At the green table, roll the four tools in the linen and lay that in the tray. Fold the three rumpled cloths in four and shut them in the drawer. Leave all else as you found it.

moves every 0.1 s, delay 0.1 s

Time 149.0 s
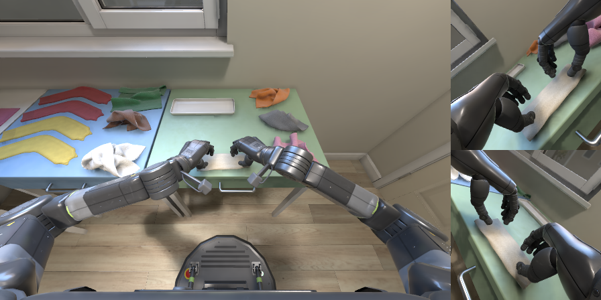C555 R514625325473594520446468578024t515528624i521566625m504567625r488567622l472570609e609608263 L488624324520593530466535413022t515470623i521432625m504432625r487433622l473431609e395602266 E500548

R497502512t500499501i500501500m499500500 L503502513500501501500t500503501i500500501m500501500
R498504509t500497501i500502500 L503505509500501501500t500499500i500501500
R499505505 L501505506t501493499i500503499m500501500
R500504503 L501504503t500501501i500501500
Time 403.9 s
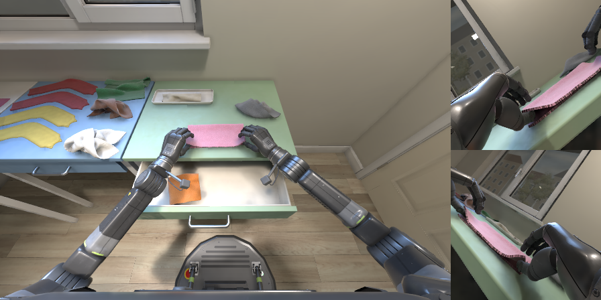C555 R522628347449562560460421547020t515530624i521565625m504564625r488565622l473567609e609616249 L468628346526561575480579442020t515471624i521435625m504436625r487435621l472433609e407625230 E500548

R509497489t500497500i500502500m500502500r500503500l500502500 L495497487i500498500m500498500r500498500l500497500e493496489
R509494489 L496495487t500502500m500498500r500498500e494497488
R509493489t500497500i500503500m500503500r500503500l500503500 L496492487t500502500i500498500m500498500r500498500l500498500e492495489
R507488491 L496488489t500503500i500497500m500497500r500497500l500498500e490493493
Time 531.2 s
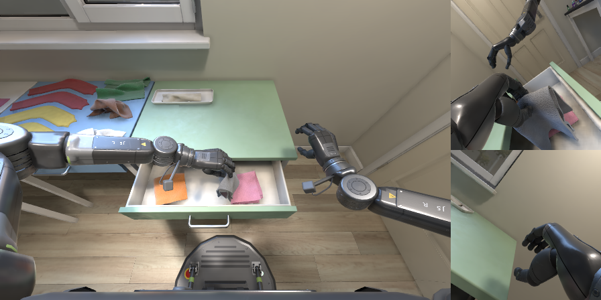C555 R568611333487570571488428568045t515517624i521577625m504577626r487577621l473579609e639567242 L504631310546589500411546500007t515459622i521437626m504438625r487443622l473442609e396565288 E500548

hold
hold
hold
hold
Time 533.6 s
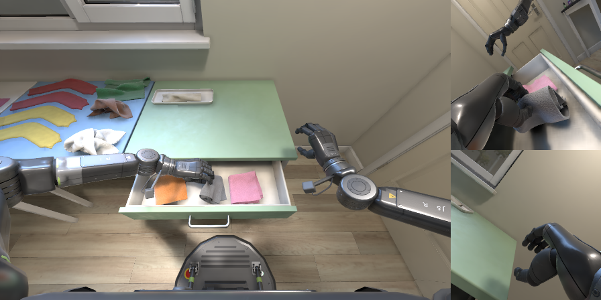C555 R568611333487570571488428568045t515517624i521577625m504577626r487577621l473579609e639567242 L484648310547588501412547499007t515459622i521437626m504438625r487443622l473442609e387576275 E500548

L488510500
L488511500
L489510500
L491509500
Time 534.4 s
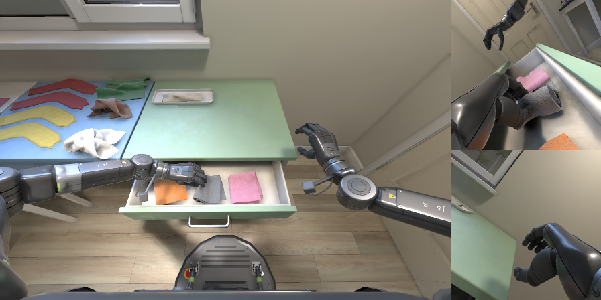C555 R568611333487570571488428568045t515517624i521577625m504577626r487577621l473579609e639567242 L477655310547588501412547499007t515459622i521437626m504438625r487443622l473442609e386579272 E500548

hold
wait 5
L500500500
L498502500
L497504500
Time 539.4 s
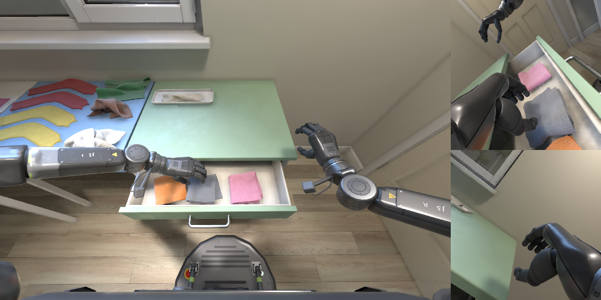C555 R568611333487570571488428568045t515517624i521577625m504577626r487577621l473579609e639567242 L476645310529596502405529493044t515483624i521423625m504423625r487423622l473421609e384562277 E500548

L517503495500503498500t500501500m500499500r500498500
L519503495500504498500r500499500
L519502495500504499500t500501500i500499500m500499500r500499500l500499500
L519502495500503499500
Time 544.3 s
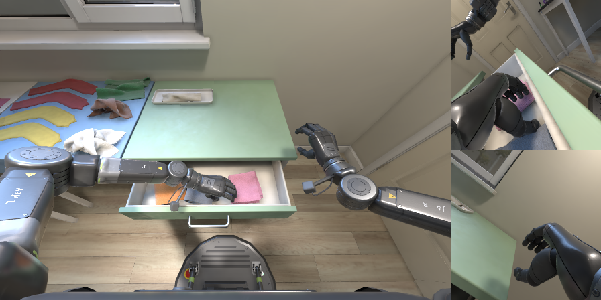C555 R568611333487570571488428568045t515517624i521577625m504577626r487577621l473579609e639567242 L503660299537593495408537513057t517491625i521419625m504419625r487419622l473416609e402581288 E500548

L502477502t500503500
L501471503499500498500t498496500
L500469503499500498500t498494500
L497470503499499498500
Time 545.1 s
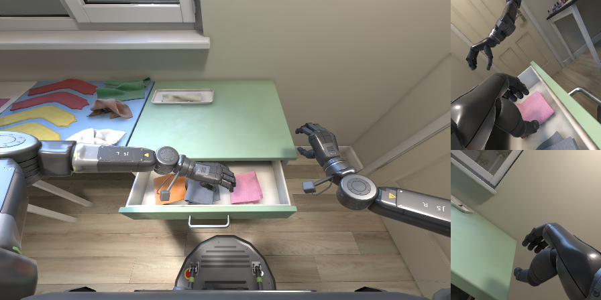C555 R568611333487569571488428568045t515517624i521577625m504577626r487577621l473579609e639567242 L499639301542591495410542509054t515488624i521419625m504419625r487418622l473416609e394569285 E500548

L478479505499494497500
L479481504500495497500
L481483504500495497500
L485487503500496498500
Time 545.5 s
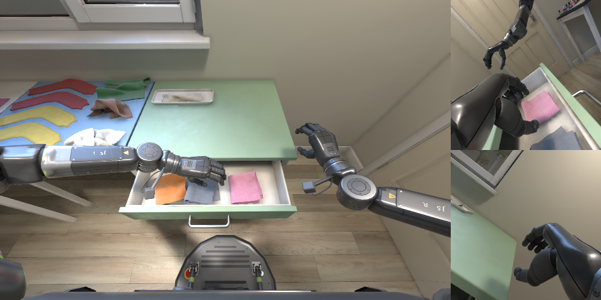C555 R568611333487569571488428568045t515517624i521577625m504577626r487577621l473579609e639567242 L491631304546589499411546502054t515488624i521419625m504419625r487418622l473416609e385566277 E500548

L489490502500497499500
L493493501500498499500
hold
hold
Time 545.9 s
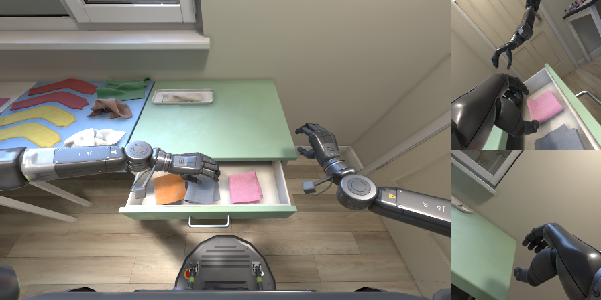C555 R568611333487569571488428568045t515517624i521577625m504577626r487577621l473579609e639567242 L488629304547588500412547499054t515488624i521419625m504419625r487418622l473416609e383565274 E500548

hold
L501502499499499502500t500499500i500501500r500501500l500501500
L502505498498497505500t500497500i500502500m500503500r500502500
L503508497497496507500t500495500i500503500m500502500l500502500
L504511497496495508500t500498500m500502500r500502500l500501500
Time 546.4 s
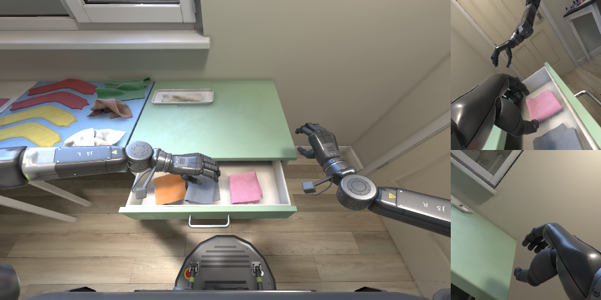C555 R568611333487570571488428568045t515517624i521577625m504577626r487577621l473579609e639567242 L488630304544590500410543495050t515486624i521421625m504420625r487420622l473417609e384562277 E500548

L504512497495494509500t500498500m500501500r500503500l500503500
L504512497495493509500t500492499i500505499m500503499r500504500l500504500
L504511496495493509500t499500500i500501500m500501500
L504511496494493509500t500495499i500503500m500502500r500503500l500503500
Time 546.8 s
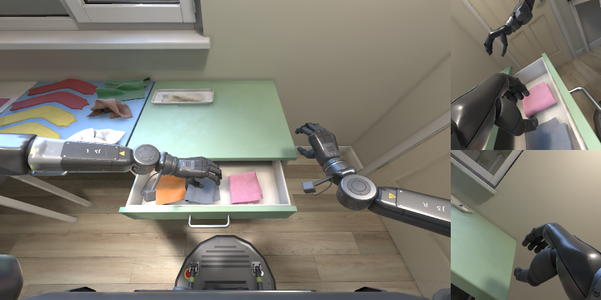C555 R568611333487570571488428568045t515517624i521577625m504577626r487577621l473579609e639567242 L490636303533594496406532485041t515480624i521425625m504423625r487423622l473421609e391554284 E500548

L504511497494493508500t500499500l500501500
L504512497494494508500t500499500i500501500m500501500r500503500l500503500
L503513496493493508500t500493499i500504499m500502499
L503513497493493508500t500498500i500504500m500505500r500503500l500503500
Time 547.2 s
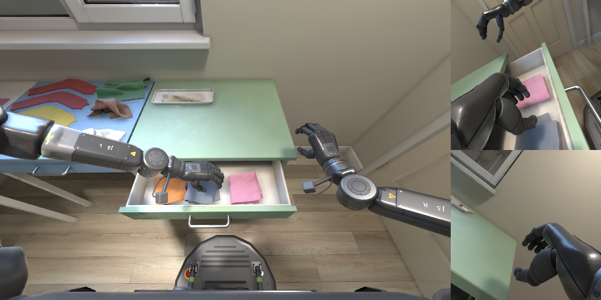C555 R568611333487570571488428568045t515517624i521577625m504577626r487577621l473579609e639567242 L491641301522597490405519474039t515479624i521426625m504424625r487427622l473424609e401547293 E500548

L503516496494494508500
L503519495494495508500t500503501i500498501m500501501
L502523494495496508500t500495500i500501500m500499500
L501523494496498507500t500500501i500501500m500501500
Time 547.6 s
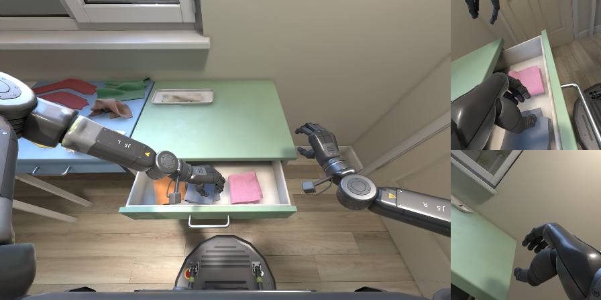C555 R568611333487570571488428568045t515517624i521577625m504577626r487577621l473579609e639567242 L492648299512598482407505465034t515478624i521428625m504428625r487429622l473426609e412545299 E500548

L501522494498500506500t500496499i500504499m500503499e518510509
L500518495499500505500t500502500i499500500m500502500e512511506
L500513497499500504500i500499500e508509504
L500509497e506506503
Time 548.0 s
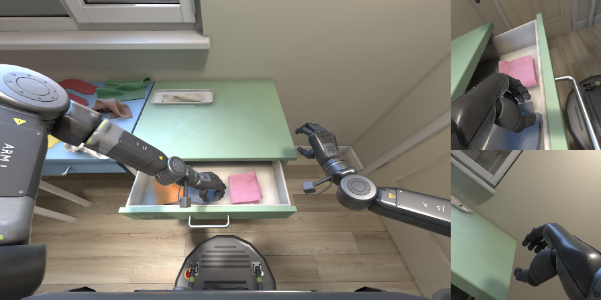C555 R568611333487570571488428568045t515517624i521577625m504577626r487577621l473579609e639567242 L492657297504598479407496464030t515475624i521431625m504430625r487429622l473426609e418549302 E500548

L500505498500500501500e505503502
Le500502500
L499499500500500500500
hold
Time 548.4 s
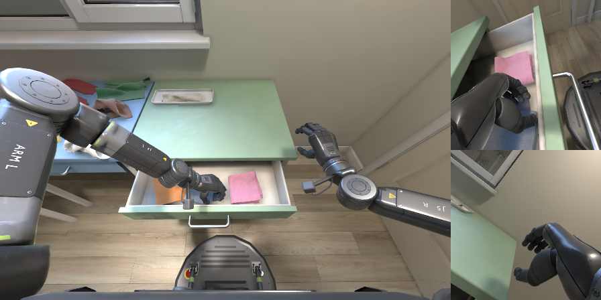C555 R568611333487569571488428568045t515517624i521577625m504577626r487577621l473579609e639567242 L492659297503598479407495464032t515476624i521430625m504429625r487429622l473426609e419550302 E500548

hold
L499500499
L499501499
L499503499
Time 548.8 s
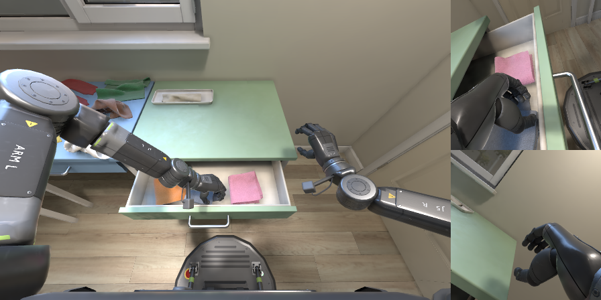C555 R568611333487570571488428568045t515517624i521577625m504577626r487577621l473579609e639567242 L492659297503598479407495464032t515476624i521430625m504429625r487429622l473426609e419551302 E500548

L499503499
L499503499
L499503499
L499503499
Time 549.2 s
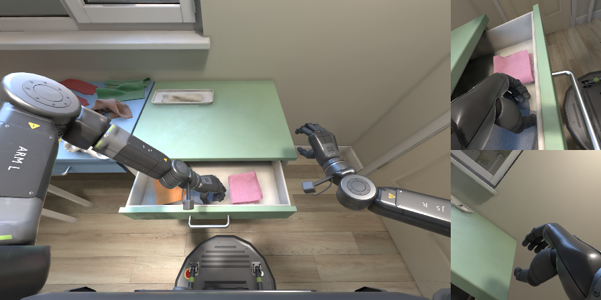C555 R568611333487570571488428568045t515517624i521577625m504577626r487577621l473579609e639567242 L492661297503598479407495464032t515476624i521430625m504429625r487429622l473426609e419552302 E500548

L499503499
L499503500
L499503500
L499503499
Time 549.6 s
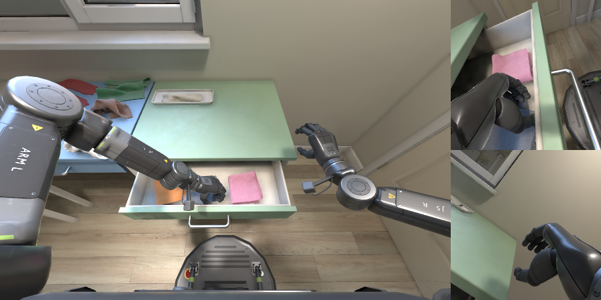C555 R568611333487570571488428568045t515517624i521577625m504577626r487577621l473579609e639567242 L492662297503598479407495464032t515476624i521430625m504429625r487429622l473426609e419554302 E500548

L499503499
L499503499
hold
L499499499t499501500
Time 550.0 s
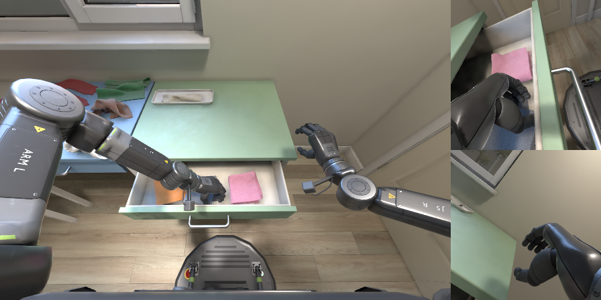C555 R568611333487569571488428568045t515517624i521577625m504577626r487577621l473579609e639567242 L492663297503598479407495464032t515477624i521430625m504430625r487429622l473426609e419554303 E500548

hold
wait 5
L499501499
Lt499501501
L499502499
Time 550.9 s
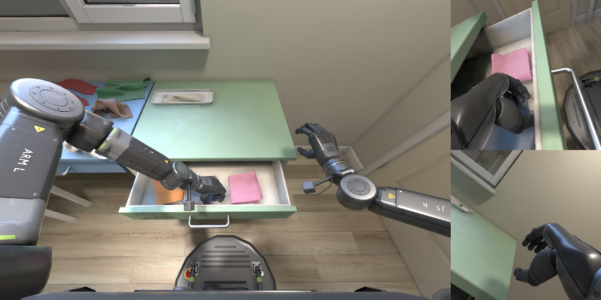C555 R568611333487570571488428568045t515517624i521577625m504577626r487577621l473579609e639567242 L492663297503598479407495464032t515477625i521430625m504430625r487429622l473426609e419554303 E500548

Lr501499500
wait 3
L498502498t500498499i500499500r499503500l500504500
L497502498t501492499i500502500m500501500r499505500l500506500
L497501498t501486497i500506499m500503499
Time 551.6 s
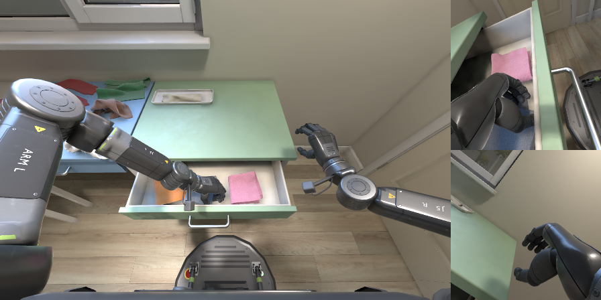C555 R568611333487570571488428568045t515517624i521577625m504577626r487577621l473579609e639567242 L492663297503598479407495464030t515475624i521429625m504430625r487431621l473430610e419554303 E500548

L497501498t502480494i499509498m500505498r500503500
L497502498t501482495i499509498m500505499r500503500l500502500
L496501498m500504500r500503500l500502500
L496501498m500504500r500503500l500503500
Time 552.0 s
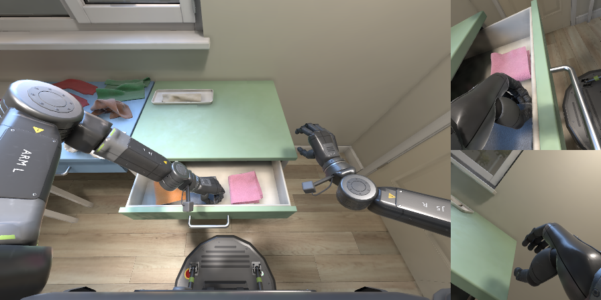C555 R568611333487570571488428568045t515517624i521577625m504577626r487577621l473579609e639567242 L491663296503598479407495464005t517457620i520439623m504435624r487435621l473433610e418555302 E500548

L496501498t500495498i500504499m500504499r500503500l500503500
L497502498t500495498i500505499m500504499r500503500l500503500
L496502498t501494498m500504499l500503500
Li500505499r500502500
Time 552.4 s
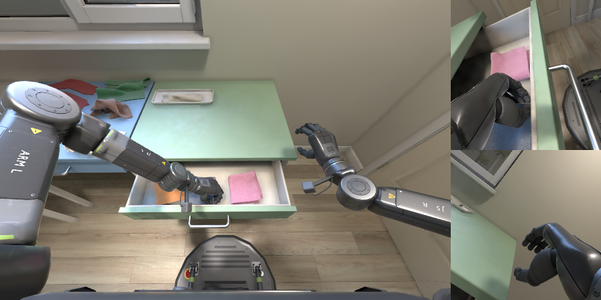C555 R568611333487570571488428568045t515517624i521577625m504577626r487577621l473579609e639567242 L490663296503598479407495464003t516456620i520440624m504437624r487438621l473437610e417555302 E500548

L497502498
Li500505499m500504500r500502500l500501500
Lt501493498i500506499
Lm500504499l500501500
Lt501492497i500506498m500505499r500502500l500502500
Lt500494498
Lt500496499i500505499m500504500
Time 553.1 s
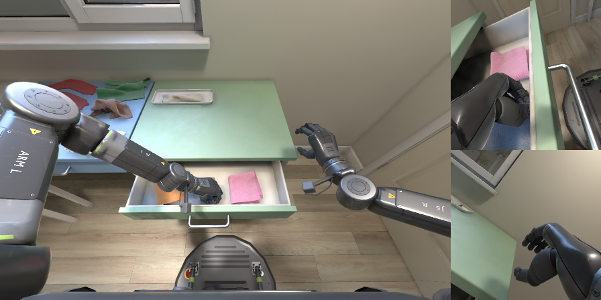C555 R568611333487569571488428568045t515517624i521577625m504577626r487577621l473579609e639567242 L490663296503598479407495464002t516457621i521440625m504439625r487442621l473440610e416555302 E500548

Lt500497499i500504499m500503499l500501500
L499499500500500500500t500499500i500503499m500502499r500502500l500501500
Lt499501501i500501500m500502500l500502500
L498500499t499502501
L499500499499499500500t499504501i499500500m500501500r500499500l500499500
L500499499t499507502i500499500m500499500r500497500l500496500
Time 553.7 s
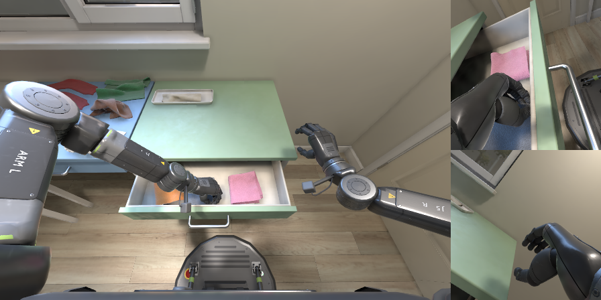C555 R568611333487570571488428568045t515517624i521577625m504577626r487577621l473579609e639567242 L490663296503598479407495464003t516459622i521440625m504439625r487443621l473441610e416555301 E500548

L501498500t499513502i500494500m500495500r500491500l500493500
L502497500t499509502i500497501m500498500r500495500l500495500
L503496501t500514501i500493500m500494500r500492500l500492500
L503496501t500508500i500499500m500498500r500498500l500497500
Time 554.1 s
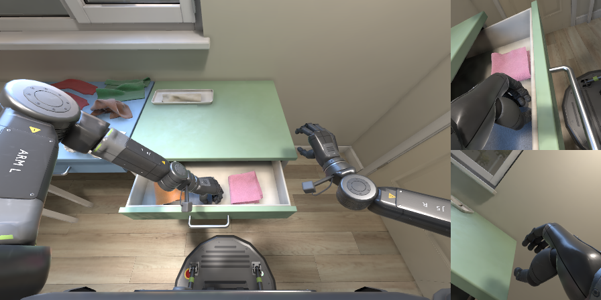C555 R568611333487570571488428568045t515517624i521577625m504577626r487577621l473579609e639567242 L491662296503598478407495464019t515470624i521435625m504436625r487435621l473433610e417554302 E500548

L502494501t500512500i500494500m500493500r500493500l500493500
L502492501t500503500i500498500m500498500r500498500l500498500
L501489500t500503500i500494500m500495500r500495500l500495499
L501486499t500499500i500497500
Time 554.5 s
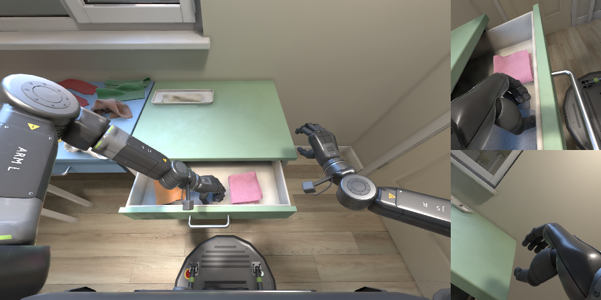C555 R568611333487570571488428568045t515517624i521577625m504577626r487577621l473579609e639567242 L492659297503598479407495464033t515479624i521431625m504430625r487430621l473428609e418551302 E500548

L500482500t500501500i500496500m500496500r500496500l500496500
L501479501
L500476501503502497500t500502500i500498500m500498500r500498500l500498500
L499474502506505493500t500502500i500498500m500498500r500498500l500498500
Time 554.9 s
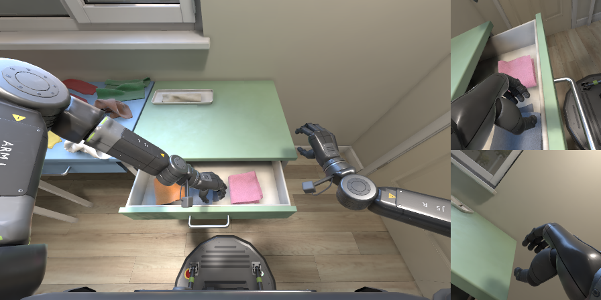C555 R568611333487569571488428568045t515517624i521577625m504577626r487577621l473579609e639567242 L492652297504598480407496464038t515479624i521427625m504426625r487426621l473424609e418544301 E500548

L497474502507506491500t500502500
L497474503507506491500t500502500i500498500
L497476503507506491500i500499500r500499500l500499500
L495479504507506491500i500499500m500499500r500499500
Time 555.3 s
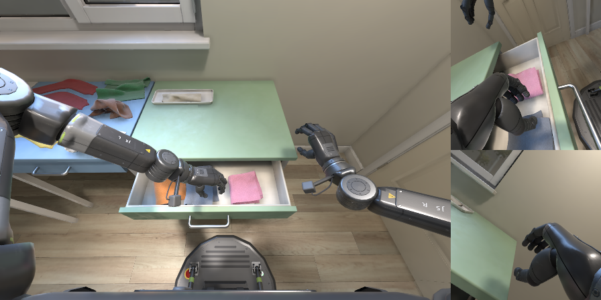C555 R568611333487569571488428568045t515517624i521577625m504577626r487577621l473579609e639567242 L492641299515598489404511473042t515482624i521424625m504425625r487424621l473422609e406543296 E500548

L493482505507506491500t500501500
L492483505507506491500t500501500i500499500m500499500r500499500l500499500
L492484505507506491500t500501500
L493485505507506491500t500501500i500499500m500499500r500499500l500499500
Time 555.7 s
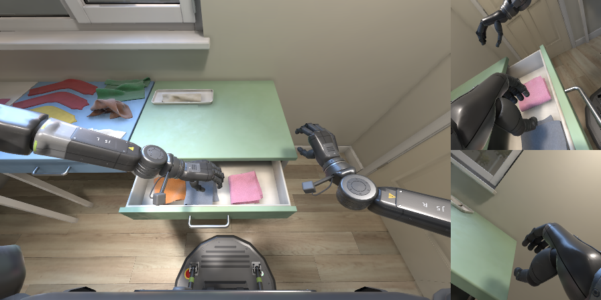C555 R568611333487570571488428568045t515517624i521577625m504577626r487577621l473579609e639567242 L490634301526596497405525483044t515482624i521424625m504424625r487423621l473421609e395546288 E500548

L493485506506506491500t500501500l500499500
L492486506506506491500
L494490504
L497496501
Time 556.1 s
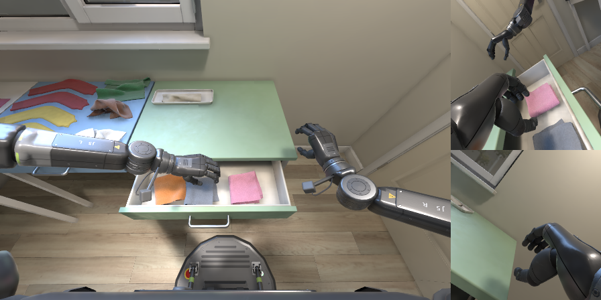C555 R568611333487570571488428568045t515517624i521577625m504577626r487577621l473579609e639567242 L488629304537593503407537492045t515483624i521423625m504423625r487423621l473420609e387551281 E500548

L500498500500500499500
hold
L500500499500500500500
L500502499
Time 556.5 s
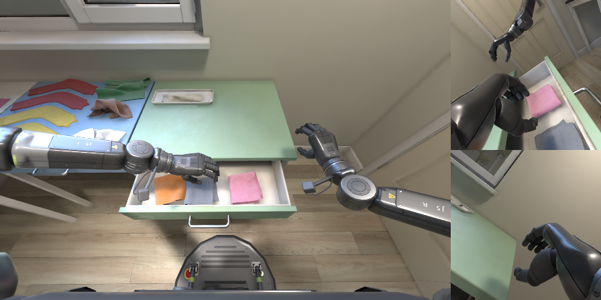C555 R568611333487570571488428568045t515517624i521577625m504577626r487577621l473579609e639567242 L488629304537593503408537492045t515483624i521423625m504423625r487423621l473420609e387551280 E500548

L501507500
L501514502500501499500
L502521503
L502526504500501499500
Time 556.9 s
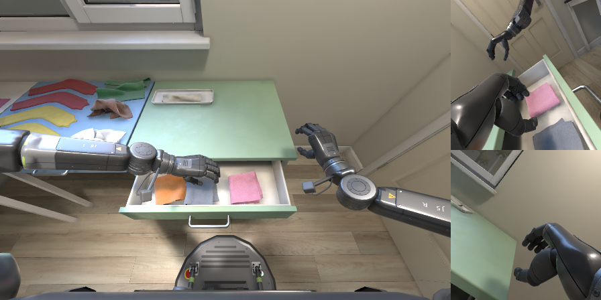C555 R568611333487570571488428568045t515517624i521577625m504577626r487577621l473579609e639567242 L488634305538593502408538493045t515483624i521423625m504423625r487423621l473420609e388556282 E500548

L503526504501501499500
L502526504501501499500
L502526504501501499500
L502525504500501498500
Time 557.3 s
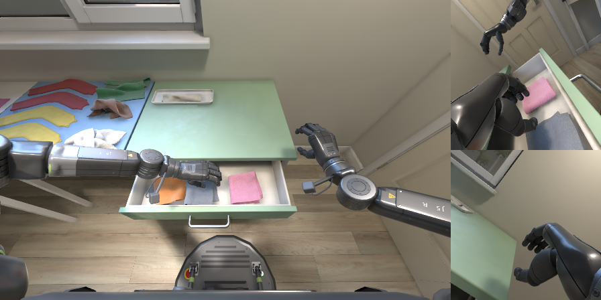C555 R568611333487570571488428568045t515517624i521577625m504577626r487577621l473579609e639567242 L490645307539592502408539495045t515483624i521423625m504423625r487423621l473420609e390566283 E500548

L502522504
L502517503500501499500
L502512502
L501508501
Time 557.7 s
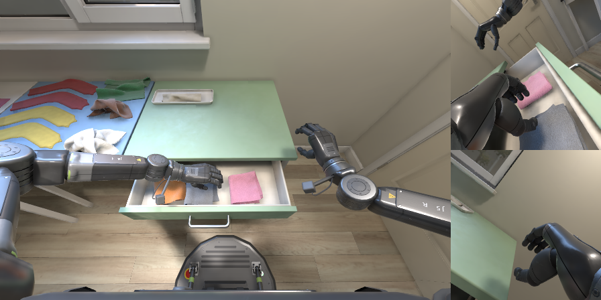C555 R568611333487570571488428568045t515517624i521577625m504577626r487577621l473579609e639567242 L491653308540591501409540496045t515483624i521423625m504423625r487423621l473420609e393573283 E500548

L500504500
hold
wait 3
L499501499
L499503499
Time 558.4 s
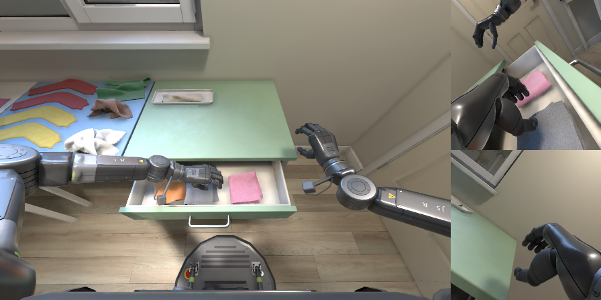C555 R568611333487570571488428568045t515517624i521577625m504577626r487577621l473579609e639567242 L491654308540591501409540496045t515483624i521423625m504423625r487423621l473420609e393575283 E500548

L500504499
L500504500
L500504500
L499504499
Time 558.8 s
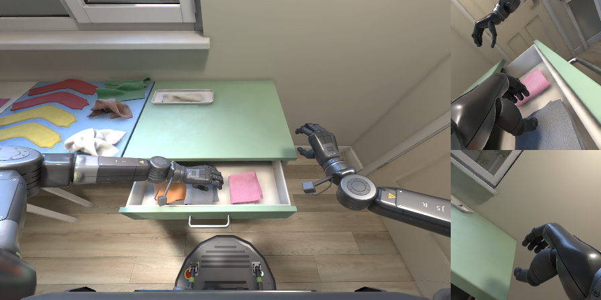C555 R568611333487570571488428568045t515517624i521577625m504577626r487577621l473579609e639567242 L491656308540591501409540496045t515483624i521423625m504423625r487423621l473420609e393576283 E500548

L499503499
L499504500501500500500
L499504500
L500504499t500501500
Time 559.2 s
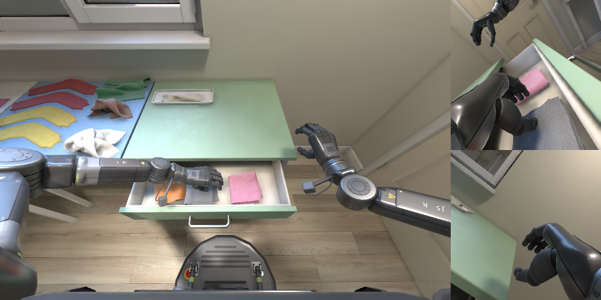C555 R568611333487570571488428568045t515517624i521577625m504577626r487577621l473579609e639567242 L491658308540591502409540496045t515483624i521423625m504423625r487423621l473420609e394578282 E500548

L500504499
hold
L499502500
L500499500t501503501
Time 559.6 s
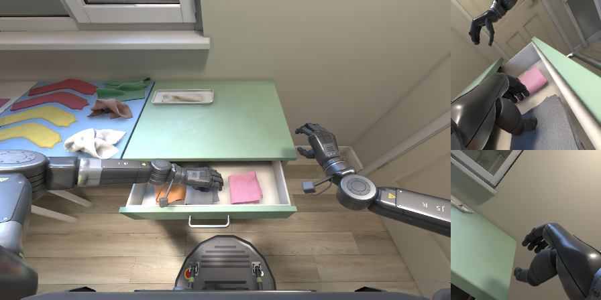C555 R568611333487569571488428568045t515517624i521577625m504577626r487577621l473579609e639567242 L491659308540592502409540496044t515482624i521423625m504423625r487423621l473420609e394578282 E500548

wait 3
Lt500503500
hold
hold
L502500500
L505500501t500503500
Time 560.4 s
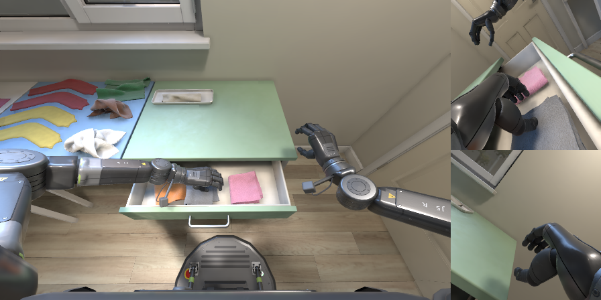C555 R568611333487570571488428568045t515517624i521577625m504577626r487577621l473579609e639567242 L491659308540592502409540497045t515483624i521423625m504423625r487423621l473420609e394578283 E500548

L507501501
L508501501
L509501501
L509501502500500499500
